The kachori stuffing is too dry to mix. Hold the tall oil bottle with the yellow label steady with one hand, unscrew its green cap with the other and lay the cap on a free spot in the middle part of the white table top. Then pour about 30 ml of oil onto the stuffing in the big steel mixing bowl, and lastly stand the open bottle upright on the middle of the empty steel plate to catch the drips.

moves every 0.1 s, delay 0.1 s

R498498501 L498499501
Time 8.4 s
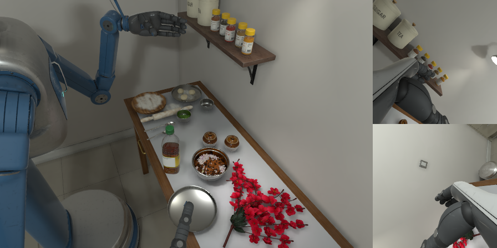C542 R518631307555489583579539453136t521485675i530648677m506649678r482650673l460647646e372692299 L482591502570505429429500430136t521515675i530352677m506351678r482350673l460353646e376694532

hold
Ri501500500m501500500r500485502l500497502
R499499500i503500500m502500500r501441491l502469509
Rm503500500r502417458l509424494
Ri502501500r503434425l510416453
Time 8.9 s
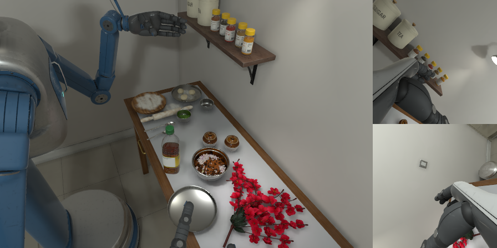C542 R518631307555489583579539453136t521485675i532648677m507649678r483603669l462623654e372692299 L482591502570505429429500430136t521515675i530352677m506351678r482350673l460353646e376694532

Rr501474440l505453435
Rr501496474l502489452
Rl500500485
Ri501499500r501500495l501500494
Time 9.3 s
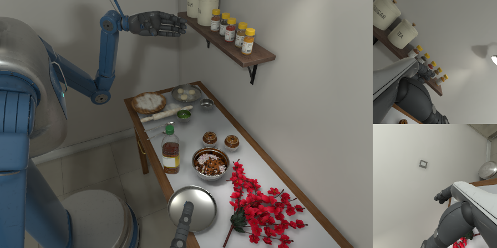C542 R518631307555489583579539453136t521484675i533648677m509649678r485557599l470555589e372692299 L482591502570505429429500430136t521515675i530352677m506351678r482350673l460353646e376694533

R499499505498499499500t500504501i501496501m500496500 L500503500t500497501i500503501m500504500r500504500l500503501
R500500511496497498500t500507501i500494500m500493500 L502508498t500493501i500507501m500507500r500507500l500505503
R502501519493495498500t500509501i500495499m500490500 L504513497t500490501i500510501m500510500r500510500l500506503
R504503527490493497500t500509500i500494498m500490500 L506517496501500501500t500490500i500510500m500510500r500510500l500506503
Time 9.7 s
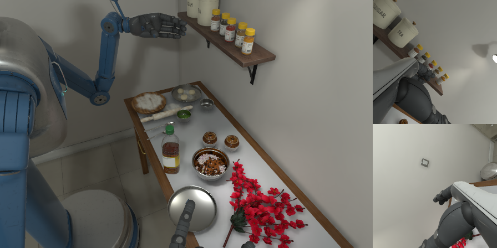C542 R518632310552491585581536454130t522490676i533639679m509643678r486557595l470555585e373692299 L483593501570505429429500430131t521510677i530358678m506357678r482356673l460357648e375695531

R505504534488491496500t500510500i500493499m500490500 L508522496t500491500i500509500m500510500r500510500
R505505538486490496500t500510500i500491500m500490500 L509525495501500501500t500492501i500503500m500502500r500505500l500502501
R505504540485490495500t500510500i500490500m500490500 L508529493501500501500t501473501i500513501m500508500r500503500l500501501
R505505541485490495500t500510500i500490500m500489500 L507531492501500501500t500499500i500501500m500502500
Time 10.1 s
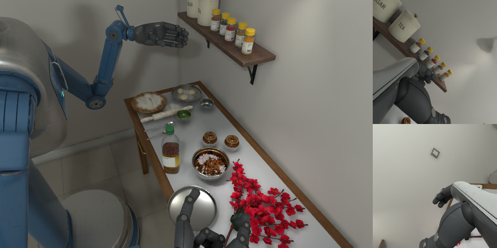C542 R521635325540506591589523460105t522503677i533629678m509630678r486557595l470555585e377690296 L487604499570507429429500430109t522497677i530368678m506366678r482367673l461366652e370699527

R505506542485490495500t500511500i500490500m500489500 L507533491501499501500t500490500i500506500m500505500
R505506543485490496500t500511500i500490500m500489500 L506532489501499501500t499513499i500495499m500499500r500501500
R504506543486490496500t500511500i500490500m500490500 L505532488501500501500
R504507544486490496500t500510500i500490500m500490500 L504533489501500501500m500498500e479508492
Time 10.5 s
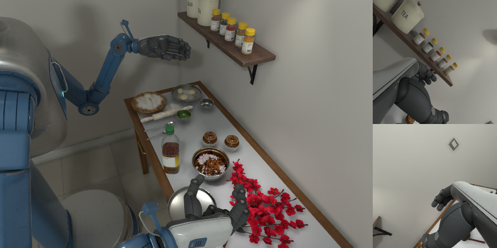C542 R523639343526524594595509471077t522517677i533615678m509615678r486557595l470555585e384687292 L491618494570509429429500430100t521492678i530372678m506370678r482368673l461366652e361704520

R503507546485490495500t500509500i500490500m500490500 L502533489501500502500e475503506
R502506547485490495500t500508500i500495500m500495500 L500533488e475503504
R501506548485490495500t500502500i500496500m500496500 L498532487501500501500e478506493
R500507548485490495500t500502500 L497532485501500501500e480508485
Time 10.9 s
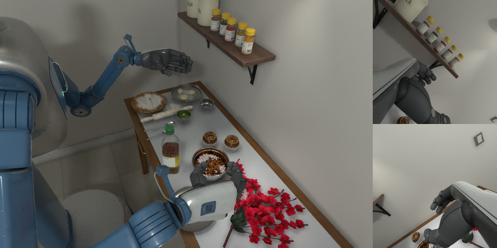C542 R524644363514542590599498485055t522528677i533605678m509605678r486557595l470555585e394682286 L492633489570512429429500430108t521498677i530369678m506369678r482368673l461366652e351706519

R498506548485490495500t500509498i500494499m500494498r500500498l500501498 L497531484501500501500e480507483
R497505549485490496500t500501500i500499500m501500500r500500499l500501500 L496532485501500502500e480506483
R495504550485490495500i500501500 L494532486e479506484
R493503550486490495500l500500501 L492531484501500501500
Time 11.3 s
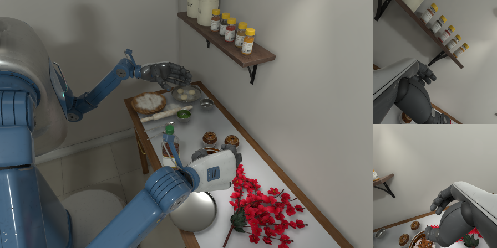C542 R524649383504560580599490503048t522532676i533601678m509602677r486557593l470556584e408674281 L491646483570514430429500430108t521498677i530369678m506369678r482368673l461366652e342709512

R490503550486490495500t500499500m500501500 L491530484501500501500
R487502549486490495500 L490529483501500501500
R486502544487491495500 L490528484501500502500
R485500538488492495500e541473503 L490525486
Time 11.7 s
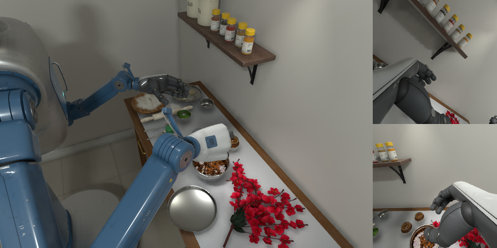C542 R519652403497576565597486521052t522530676i533603678m509603678r486557594l469556585e427662278 L488660475570517430429500429108t521498677i530369678m506369678r482368673l461366652e331712505

R484500534489492496500e538476506 L490522486501501501500e483500493
R482500532489492496500e535495519 L489521486501501501500e483498500
R481500532489492496500e532516534 L488521487501500501500e483498503
R479500533488491496500e533519540 L486523485501500501500e481498500
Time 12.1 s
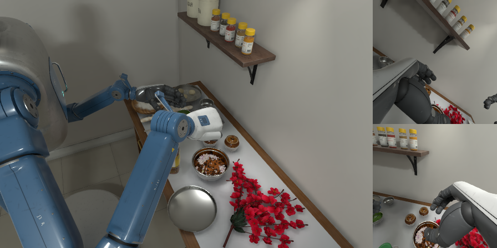C542 R513654416494587550593486535052t522530676i533603678m509603678r486557594l469556585e444654282 L484670469569519430429500429108t521498677i530369678m506369678r482368673l461366652e323712500

R475499533487490495500e536508538 L484524483501500501500
R471499530486489495500 L482525482501501502500
R469500526486489495500 L481525482501501502500
R468499522486489496500 L481523482
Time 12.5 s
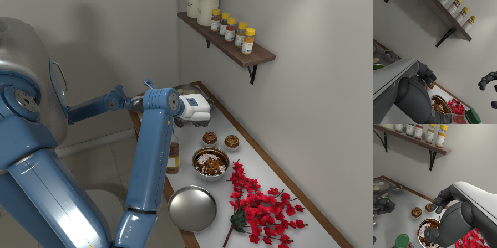C542 R502655428495595531586489550052t522530676i533603678m509604678r486557594l469556585e459658298 L478681462569522431429500429108t521498677i530369678m506369678r482368673l461366652e313711497

R467499518486489496500 L482521483501500501500
R468499514486490496500e528491531 L483517486502500501500
R471500510487491496500e526487527 L484514488
R476500507489492497500 L487512490500501501500
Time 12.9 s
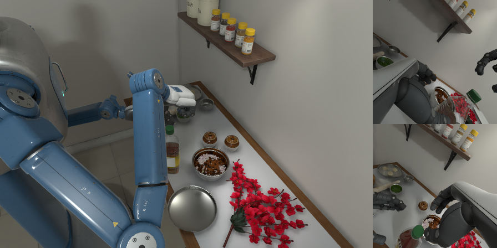C542 R490655434498599510577495564052t522530676i533603678m509604678r486557594l469556585e471656312 L471690455569524432429501429108t521498677i530369678m506369678r482368673l461366652e302709489

R482499505492494499500 L489510492500501502500
R488498503495496500500 L492505495
R494499501498498500500 L496502497
hold
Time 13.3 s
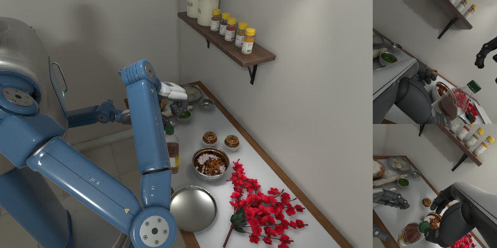C542 R483656435500600500572500570052t522530676i533603678m509604678r486557594l469556585e478653320 L467693452568526431429500430108t521498677i530369678m506369678r482368673l461366652e297708486

hold
hold
hold
R498498501 L498499501
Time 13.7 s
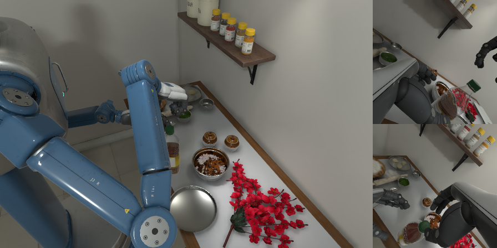C542 R483656435500600500571500570052t522530676i533603678m509604678r486557594l469556585e478653320 L467694452568526431429500430108t521498677i530369678m506369678r482368673l461366652e297708486

R497498502 L497498502
R497498502
hold
hold
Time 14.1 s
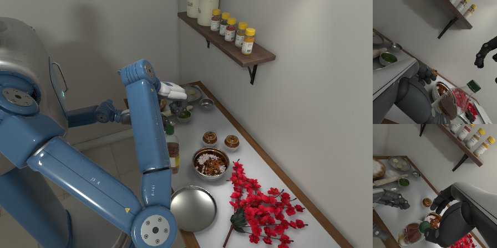C542 R483655435500600500571500570052t522530676i533603678m509604678r486557594l469556585e478653320 L467693452568526431429500430108t521498677i530369678m506369678r482368673l461366652e297708487

R498500500t500501500m500499500 L502498494
R498501500i500501500 L506498487
R498501500t501511499i500495500m499495499r500500498l501500498 L512498480
R499501500t500501500i500500501m500499500r500500501l501499500 L516500476e520505475
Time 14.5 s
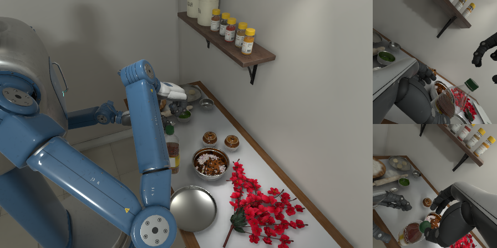C542 R483656435500600500571500570050t522531676i533603678m509602678r486557593l469556585e478653320 L469693449568526431429500430108t521498677i530369678m506369678r482368673l461366652e298709484

R499502500t500503500i500499500m500498500r500500501 L521503473e523505473
R499502500t499496501m500500501l500500501 L524507473i500502500m500502500r500502500l500509503e526504472
R498501500i500499500 L526509473t500496500i500505500m500505500r500505500l500513503e527503472
R498501500 L525509474i500505500m500505500r500505500e526502474
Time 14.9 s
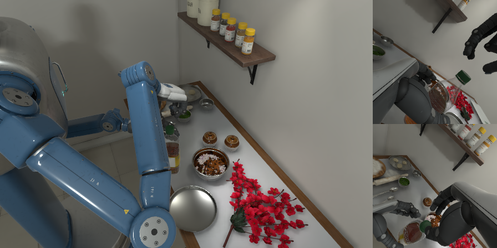C542 R483657435500600500571500570046t522533677i533601678m509600678r486557594l470555585e477653319 L479696437568526431429500430106t521498677i530371678m506370678r482369673l461372654e308711472

R498501500 L523508476i500505500m500505500r500505500l500505500e526503486
R498502500 L519507479t500497500i500505500m500505500r500505500l500503500e524504498
R498502500 L515505485t500497500i500505500m500505500r500505500l500499500e521504505
R498501500 L510503489t500497500i500505500m500505500r500505500e516503506
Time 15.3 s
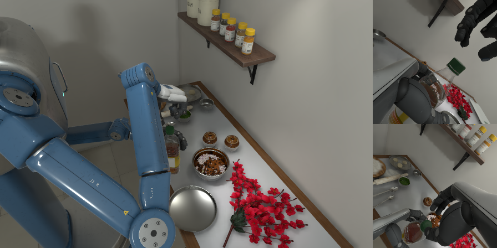C542 R483658435500600500571500570047t521532677i533601678m509600678r486557594l470556585e477654319 L489699427568526431429500430095t521493677i530378678m506377678r482377672l461380655e318712466

R498501500 L504501494t500496500i500505500m500505500r500505500e509501505
R498501500 Lt500496500i500505500m500505500r500505500e504500502
R498502500 Lt500496500i500505500m500505500r500505500
R499502500 Lt500496500i500505500m500505500r500505500
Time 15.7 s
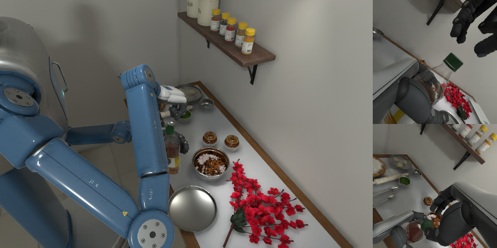C542 R483659435500600500571500570047t521532677i533601678m509600678r486557594l470556585e476654318 L491700425568526431429500430084t521489677i530384678m506384678r483383673l461378655e322712468

R499502500 L499499501t500496500i500505500m500505500r500505500
R498502500 Lt500496500i500505500m500505500r500505500
R498502500 Lt500496500i501500500m500505500r500505500
R498502499 Lt500496500i500498500m500505500r500505500
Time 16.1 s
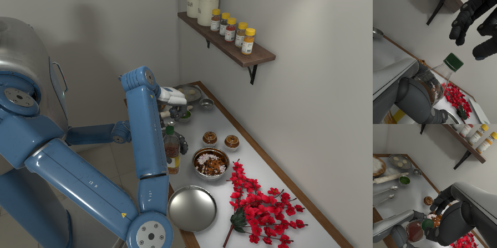C542 R483661434500600500571500570047t521532677i533601678m509600678r486557594l470556585e475654317 L491700425568526431429500430073t521484677i530390678m506390678r483390673l461378655e322712469

R498502499 Lt500495500i500498500m500505500r500505500
Lt500495500m500505500r500505500
R499501500 Lt500495500m500505500r500505500
R499501500 Lt500495500m500505500r500505500
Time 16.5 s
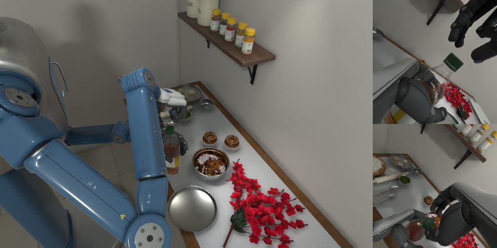C542 R483662434500600500571500570047t521532677i533601678m509600678r486557594l470556585e474655316 L491700425568526431429500430064t521478677i530388678m506397678r483396673l461378655e322712469

R499501500 Lt500495500m500505500r500505500
R498501500 Lt500495500m500505500r500499500
R498501500 Lt500501500m500505500
R498501500 Lt500501500m500505500
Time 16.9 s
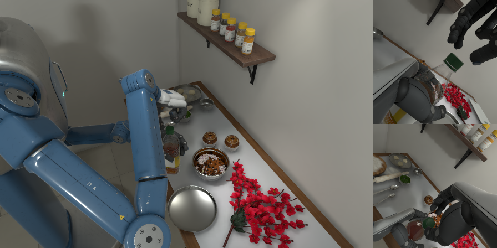C542 R483663434500600500571500570047t521532677i533601678m509600678r486557594l470556585e474655315 L491700425568526431429500430056t521473677i530388678m506404678r483398673l461378655e322712468

R499501500 Lm500505500
R499501500 Lm500505500
R498501500 Lm500501500
R498501500 Lt501479496i500510499m500504498r500503499
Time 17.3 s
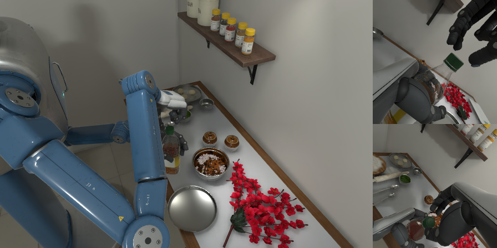C542 R483664433500600500571500570047t521532677i533601678m509600678r486557594l470556585e473655315 L491700425568526431429500430055t521475677i530388678m506409678r483397673l461378655e322712468

Lt503458489i499521497m500510496r500505499l500502500e502501503
Lt505447481i499528494m500515494r500507499l500504501e503501506
Lt504455483i499522495m500515494r500508498l500505501
L499500501500500500500t503461486i500517497r500508498l500505501
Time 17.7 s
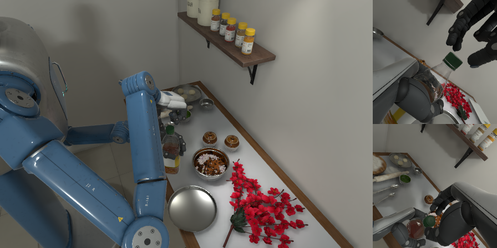C542 R483664433500600500571500570047t521532677i533601678m509600678r486557594l470556585e473655314 L491700425568526431429500430030t523457672i529401675m506412676r482399672l461380655e322713469

L498501500t503465488i500514498r501508498
L498503500e501501502
L499506501e501501502
L499508501e501500501
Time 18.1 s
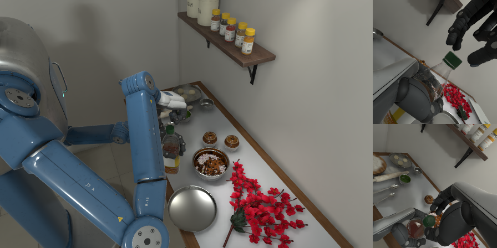C542 R483664433500600500571500570047t521532677i533601678m509600678r486557594l470556585e473655314 L491700425568526431429501430028t524456672i529401675m506413676r483401672l461381656e322713470

L498509501t500465488
L498510501
L499510501t502463486i499517497m500510496r500505499l499500500
hold
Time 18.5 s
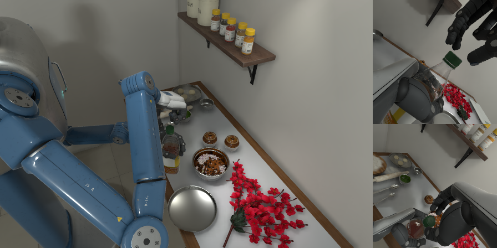C542 R482664433500600500571500570047t521532677i533601678m509600678r486557594l470556585e473655314 L491700424568526432429502430029t525457672i530401675m506413676r483401672l461382656e322713470

hold
hold
hold
hold
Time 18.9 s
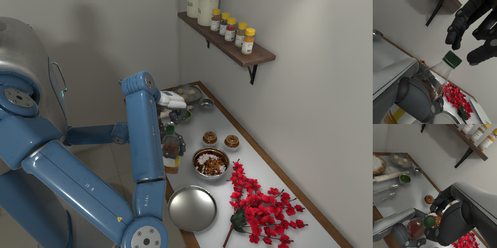C542 R483664433500600500571500570047t521532677i533601678m509600678r486557594l470556585e473655314 L491701425568527432429502430027t525455671i530401675m506413675r483401672l461381656e322713470

R500499500
hold
hold
R499499501
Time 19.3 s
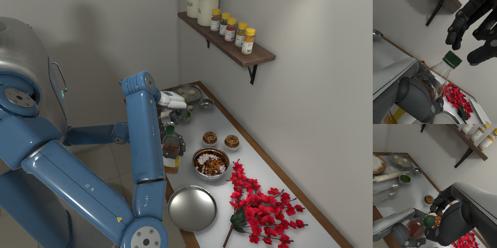C542 R483664433500600500571500570047t521532677i533601678m509600678r486557594l470556585e473655314 L491701425568527432429502430027t525455671i529401675m506413675r483401672l461381656e322713470

hold
R500502501t500501500i500499500
R501506500
R501510500t500504500i500496500m500496500
R500511500t500506500i500495500m500494500
R499509501i500494500m500494500
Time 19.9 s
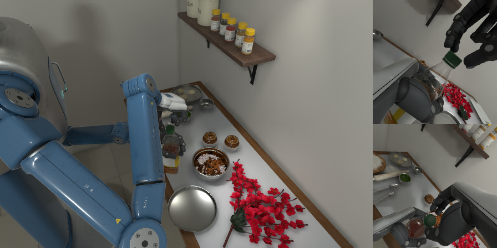C542 R483667433500600500571500570044t522534677i533599678m509599678r486557594l470556585e472656313 L491701424568527432429502430027t525455671i529401675m506413675r483401672l461381656e322713470

R499506501t500505500i500494500m500494500
R499504501t500505500i500494500m500494500
Rt500505500i500494500m500500499
Rt500509498i500495499m500495498r500500499
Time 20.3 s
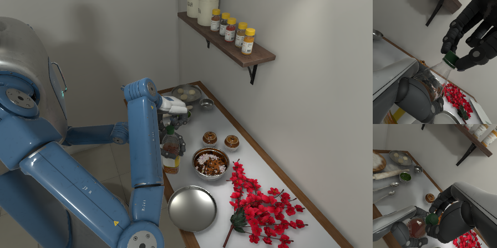C542 R483670433500600500571500570030t522540677i534591678m509592679r486557594l470556585e470657311 L491701424568527432429502430027t525456671i529401675m506413675r483401672l461381656e322713469

Rt502530490i498486495m499485494r500500496l501500497
Rt505548479i496477491m499476490l501501496
R499500501t505543482i497479492m499478491r500500496l501501496
Rt504536485i497481493m499481492r500500496l501501496
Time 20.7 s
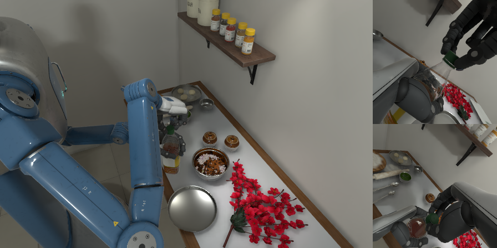C542 R483670433500600500571500570026t522543676i534590678m508591678r486557591l470556582e470657311 L491701425568527432429502430027t525455671i529401675m506413675r483401672l461381656e322713469

Rt504536486r500500496
Rm500481492r500501496l500501497
Rr500501496l500501497
Rr500501496l500501497
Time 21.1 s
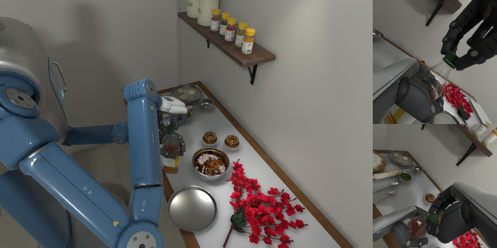C542 R483670433500600500571500570026t522543676i534589678m508591677r486557586l470557577e470657311 L491701425568527432429502430027t525455671i529401675m506413675r483401672l461381656e322713470

Rr499501496l500501497
R499500500500499500500l500501497
R501500499500492500500r499502498
R502500498500484500500t504539484i497480493m499480492
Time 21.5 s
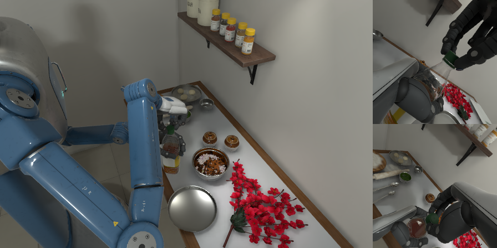C542 R483670433500600500571500570026t522543676i534590678m509591677r486558581l469559573e470657311 L491701425568527432429502430027t525455671i529401675m506413675r483401672l461381656e322713470

R502500499500480500500t503544481i496477492m499478491r500502499
R501500499500481501500t502549477i496474490m499477489
R500499500501488501500t500551476i495473489m499477489
Rt498550476i495472489
